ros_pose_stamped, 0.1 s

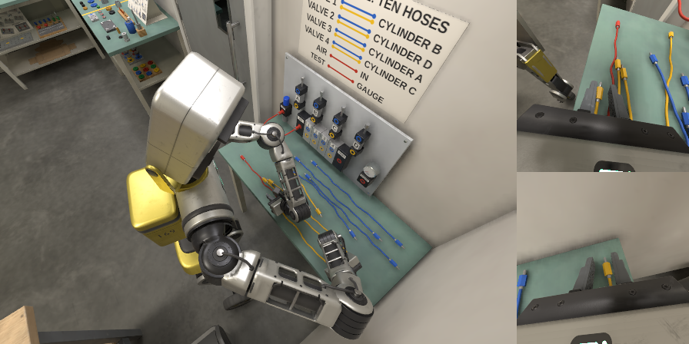R 410 -393 46, 16 -78 -60, -98 -20 0, 31. L 294 58 47, -20 77 -60, 97 24 0, 22. Base. Camera 110 -379 986, 16 51 -84, 93 -37 -5
right_pose: {position: {x: 0.4101, y: -0.3931, z: 0.0456}, orientation: {x: 0.693, y: -0.567, z: 0.346, w: 0.281}}
right_gripper: {position: 0.0305}
left_pose: {position: {x: 0.2941, y: 0.0584, z: 0.0469}, orientation: {x: -0.551, y: -0.706, z: -0.273, w: 0.352}}
left_gripper: {position: 0.0215}
base: {forward: 0.0000, left: 0.0000, turn_left: 0.000}

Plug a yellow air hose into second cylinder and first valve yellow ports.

right_pose: {position: {x: 0.4085, y: -0.3888, z: 0.0317}, orientation: {x: 0.661, y: -0.606, z: 0.326, w: 0.299}}
left_pose: {position: {x: 0.2908, y: 0.0599, z: 0.0329}, orientation: {x: -0.548, y: -0.710, z: -0.270, w: 0.350}}
base: {forward: 0.0001, left: 0.0001, turn_left: 0.000}
